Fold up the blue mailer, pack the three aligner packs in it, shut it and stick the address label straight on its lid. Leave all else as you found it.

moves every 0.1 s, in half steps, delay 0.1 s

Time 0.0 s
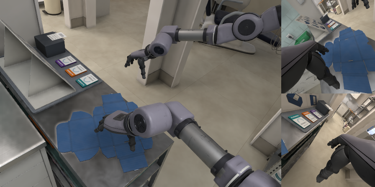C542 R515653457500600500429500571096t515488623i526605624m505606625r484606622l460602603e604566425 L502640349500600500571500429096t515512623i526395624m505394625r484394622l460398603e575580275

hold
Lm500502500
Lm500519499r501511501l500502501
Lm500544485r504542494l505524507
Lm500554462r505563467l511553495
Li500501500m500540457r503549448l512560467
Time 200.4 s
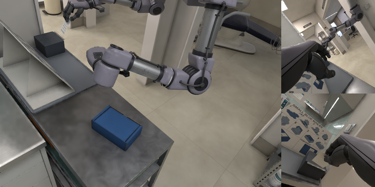C542 R421630517451579462438438452000t515542624i521554625m505553625r488542556l472540551e539610564 L476629427482582555525557422043t515482625i523424625m505424625r489460566l473462559e567610394

B469555526
B467559528
B466561529
B464563530
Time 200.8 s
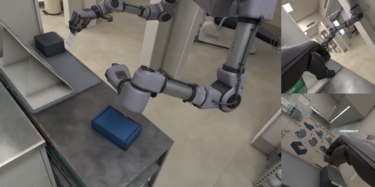C542 R437630487454579458441438448000t515542624i521553625m505553625r488542556l472540551e550610542 L498629402478582553531557424043t515482625i523424625m505424625r489460566l473462559e591610376

B463564531
B463564532
B463565532
B464563530
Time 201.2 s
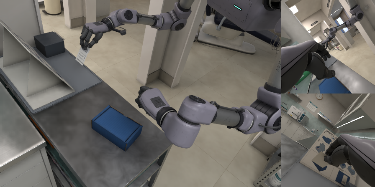C542 R458629454458579455446438443000t515542624i521553625m505553625r488542556l472540551e566610519 L526629374474582551538558427043t515482625i523424625m505424625r489460566l473462559e621610357

B465562529
B467558527
B470554526
B471551525
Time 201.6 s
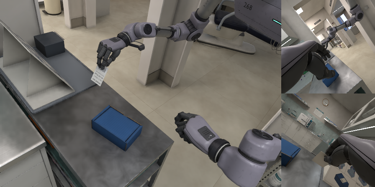C542 R481630424462579451451438438000t515542624i521553625m505553625r488542556l472540551e583610498 L556629350470582549544557431043t515482625i523424625m505424625r489460566l473462559e651610340

B475544522
B478539518
B482533515
B486527512
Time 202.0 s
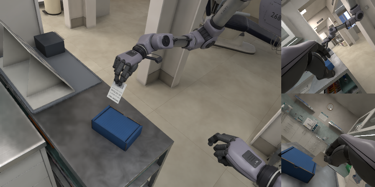C542 R499630403465579449455438435000t515542624i521553625m505553625r488542556l472540551e596610483 L579629334466582547548557434043t515482625i523424625m505424625r489460566l473462559e675610330

B490519509
B494511506
hold
hold
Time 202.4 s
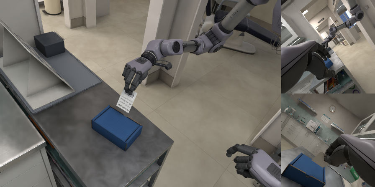C542 R508630393467579448457438434000t515542624i521553625m505553625r488542556l472540551e603610476 L590629327465582546550557435043t515482625i523424625m505424625r489460566l473462559e686610326

hold
hold
hold
R472510465509498495500
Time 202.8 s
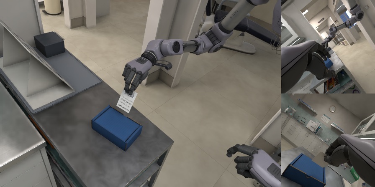C542 R508630393467579448457438434000t515542624i521553625m505553625r488542556l472540551e603610476 L590629327465582546550557435043t515482625i523424625m505424625r489460566l473462559e686610326

R443520433519498493500
R426520410522498490500
R438522424520498489500
R459528451514498493500
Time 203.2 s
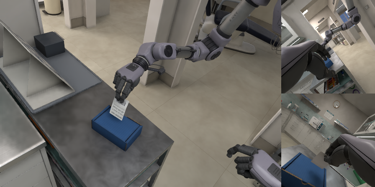C542 R499633382471584455456447428000t515542624i521553625m505553625r488542556l472540551e595612458 L590628326465582545550557435043t515482625i523424625m505424625r489460566l473462559e686610326

R482530477
R499526497503500499500
R507520510
R510516518
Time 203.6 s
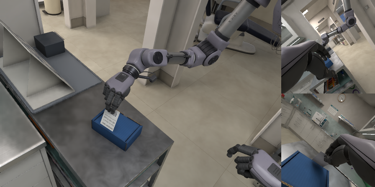C542 R494639376475588460455453424000t515542624i521553625m505553625r488542556l472540551e589611447 L590629327465582546550557435043t515482625i523424625m505424625r489460566l473462559e686610326

R514518522
R514520522t502508497m500497499
R511522518
R510526518
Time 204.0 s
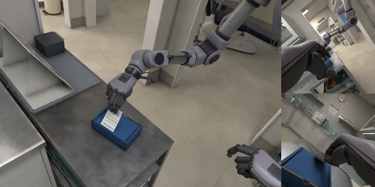C542 R496642380475588460455453424000t515542624i521553625m505553625r488542556l472540551e591612452 L590629327465582546550557435043t515482625i523424625m505424625r489460566l473462559e686610326

R510528516
R509530513
R507528510
R502518505
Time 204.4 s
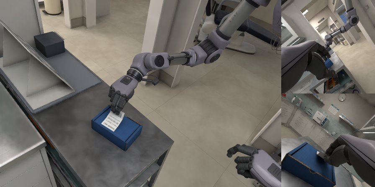C542 R498648383475588460455453424000t515542624i521553625m505553625r488542556l472540551e593612455 L590629327465582546550557435043t515482625i523424625m505424625r489460566l473462559e686610326

hold
hold
hold
hold
R500498500
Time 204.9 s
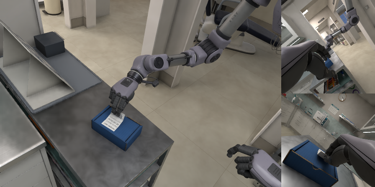C542 R499650384475588460455453424000t516542624i521553625m505553625r488542556l472540551e594612455 L590629327465582546550557435043t515482625i523424625m505424625r489460566l473462559e686610326

R500496500
hold
hold
hold
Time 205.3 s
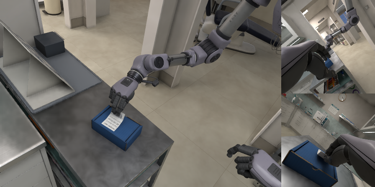C542 R499650384474588460455453424000t515542624i521553625m505553625r488542556l472540551e594612455 L590629327465582546550557435043t515482625i523424625m505424625r489460566l473462559e686610326

R496504498514500493500t501504499i500497499m500498499
R494506495527500484500t500499500i500499500m500499500
R492506490533502480500i500501500m500501500
R492508490533502480500
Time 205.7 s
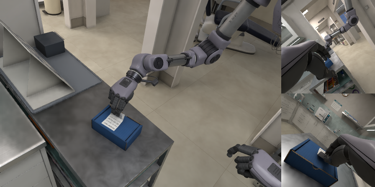C542 R498651384479593469453463420000t515541624i521553625m505553625r488542556l472540551e592612451 L590629327465582546550557435043t515482625i523424625m505424625r489460566l473462559e686610326

R493508490534500478500t500499500i500502500m500502500
R493502490534500478500i500502500m500502500
R493502490534500478500t500494500i500505500m500505500
R495504491531500479500t499488500i501508500m500509500r500498505l500498504
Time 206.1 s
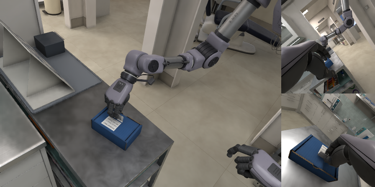C542 R497652383494599491448490415000t516540624i521555625m505555625r488542556l472540551e585609439 L590629327465582546550557435043t515482625i523424625m505424625r489460566l473462559e686610326

R497504492531500481500t499482500i501511500m500511500r500498506l501497505
R497504492528500482500t499481500i501510500m500510500r500498506l501498506
R496502494522500486500t500485500r500499505l500499504
R495500496516500490500t500491500l500500503
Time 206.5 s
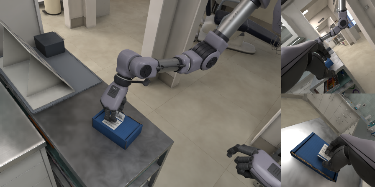C542 R497653382509599513449515416028t515524624i522566625m505566625r489540562l473538556e577603428 L590629327465582546550557435043t515482625i523424625m505424625r489460566l473462559e686610326

R500502500509500495500t500495500i500503501r500500502
R502502501505500498500t500505500i500501500m500499500
R502504501t500514499i500499500m500497499r500501499l500500499
Rt501517498i500496499m500495498r500500497l500500497
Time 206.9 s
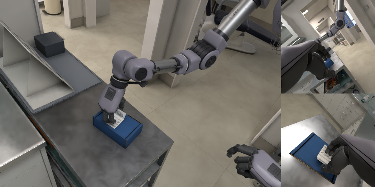C542 R497653382514597520449524417037t515517624i522568625m505569625r489540565l473538559e574600424 L590629327465582546550557435043t515482625i523424625m505424625r489460566l473462559e686610326

Rm500496499r500500497
Rt501507499r500500497l500500498
Rt500502500r500500497l500500498
Rt500499501i500501501m500500501l500500498
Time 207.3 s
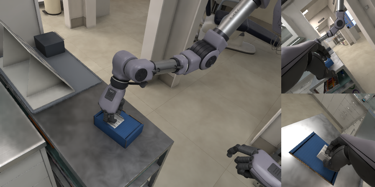C542 R497654382514597520450525417017t515532622i522564624m505564623r489540562l473538556e574600424 L590629327465582546550557435043t515482625i523424625m505424625r489460566l473462559e686610326

Rt500497501r500501497l500501498
Rr500501499
R499502502500502500500r500501500
R502502510499510502500t500495501i500505501m500504501r500500502l500500501
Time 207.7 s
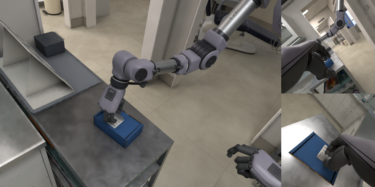C542 R497653382514597520449525417019t515530623i522564624m505564624r488541559l473538554e574600424 L590629327465582546550557435043t515482625i523424625m505424625r489460566l473462559e686610326

R507502519501518503500t500488501i501512501m500511501r500499505l500499504
R509502519501516503500t499484501i501515501m500515501r500499506l500499505
R507504514t499487500i501514501m500513500l500499504
R506504511500504500500t499488500i501515501m500513501
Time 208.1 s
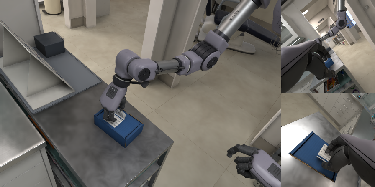C542 R498653384514597519442523422033t515522624i522569624m505571624r489540564l473538557e577602425 L590629327465582546550557435043t515482625i523424625m505424625r489460566l473462559e686610326

R506504511t499488500i501515501m500512501r500500501l500500501
R508506512t499487500i501516501m500511501
R507506510500500500500t500497500i501512501m500507501
R506506507t501502500i501510501
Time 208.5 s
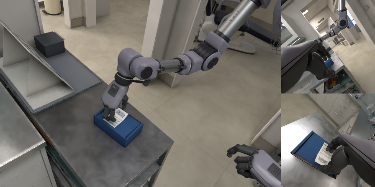C542 R499653385513598517441522423055t514510624i523579625m505581624r489540566l473537559e579603427 L590629327465582546550557435043t515482625i523424625m505424625r489460566l473462559e686610326

R506506507500500500500t501504500
Rm500501501
R503506503500500500500m500500501
R503502503497500503500m500498501
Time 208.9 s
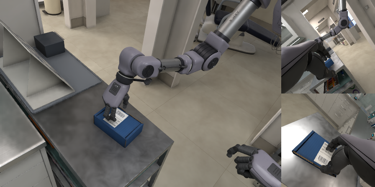C542 R499652386512598516441520422056t515513624i524582626m505585625r489540566l473537559e580604429 L590629327465582546550557435043t515482625i523424625m505424625r489460566l473462559e686610326

R504498502493500506500i500505500m500498501
R498496495486500511500m500497500
R489496486480500515500i500497500m500497499
R487504485480500515500i499494500
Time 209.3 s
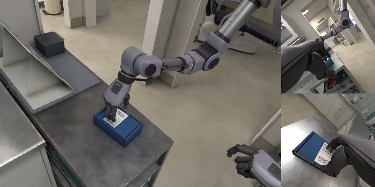C542 R499652386508599511440513421057t515513624i524587626m505583626r489540566l473537559e582606431 L590629327465582546550557435043t515482625i523424625m505424625r489460566l473462559e686610326

R491510487483502514500i499494500
R495516491488502508500
R499516497494500504500i500498500
R497510501
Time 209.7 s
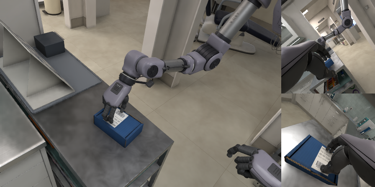C542 R497654383499600499439498421053t515513624i524581626m505581625r489540566l473537559e585608434 L590629327465582546550557435043t515482625i523424625m505424625r489460566l473462559e686610326

hold
R501506503500500500500
Rt499501500
hold
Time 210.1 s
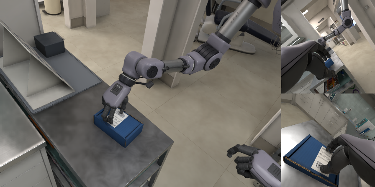C542 R496654382498600497439496421053t516513624i523580626m505581625r489540566l473537559e585608435 L590629327465582546550557435043t515482625i523424625m505424625r489460566l473462559e686610326

hold
R502510501
Rt498501500
R501512503
R503508503
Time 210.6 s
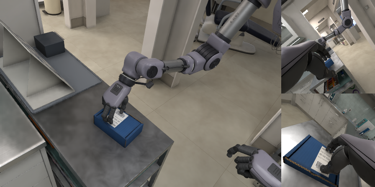C542 R496654382498600497439496421053t515512624i523579625m505580625r489540566l473537559e585608435 L590629327465582546550557435043t515482625i523424625m505424625r489460566l473462559e686610326

R506486507502500501500i500502500
R511462514498500504500
R526442536487500509500t501500500
R543442561477500516500
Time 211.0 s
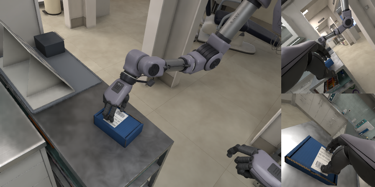C542 R497651383496600496439495421052t514514624i524581625m505580625r489540566l473537559e586609436 L590629327465582546550557435043t515482625i523424625m505424625r489460566l473462559e686610326

R553444577473500521500i500499500
R558442576471500520500
R556438576470500522500
R554444570471500520500
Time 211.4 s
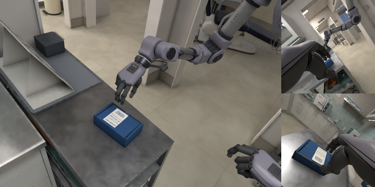C542 R506638396483596479441473424052t515513624i524580625m505580625r489540566l473537559e599613460 L590629327465582546550558435043t515482625i523424625m505424625r489460566l473462559e686610326

R535464544482500511500
R516484518
R500496500497500501500
hold
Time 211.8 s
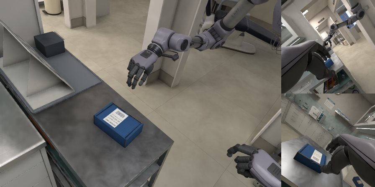C542 R514630405474591467444458428052t515513624i523580625m505580625r489540566l473537559e606608482 L590629327465582546550558435043t515482625i523424625m505424625r489460566l473462559e686610326

hold
R500502500
hold
hold
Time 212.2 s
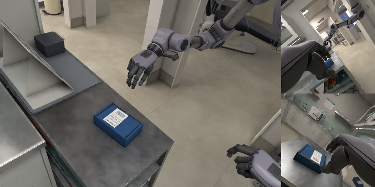C542 R513630405474591467444458428052t515513624i523580625m505580625r489540566l473537559e606608482 L590629327465582546550557435043t515482625i523424625m505424625r489460566l473462559e686610326

hold
hold
hold
hold
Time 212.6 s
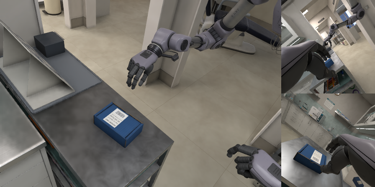C542 R514630405474591467444458428052t515513624i523580625m505580625r489540566l473537559e606608482 L590629327465582546550557435043t515482625i523424625m505424625r489460566l473462559e686610326

hold
hold
hold
hold
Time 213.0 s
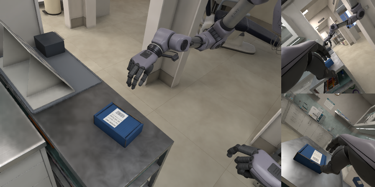C542 R514630405474591467444458428052t515513624i523580625m505580625r489540566l473537559e606608482 L590629327465582546550557435043t515482625i523424625m505424625r489460566l473462559e686610326

done
